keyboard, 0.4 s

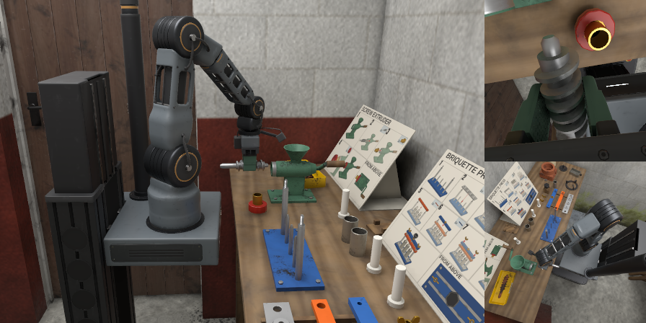R 26 426 1214, 1 100 -1, 7 -1 -100, 37. Base. Camera 1366, 0 32 95, 100 -1 0

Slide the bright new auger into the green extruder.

> d14 f28 w43 x37
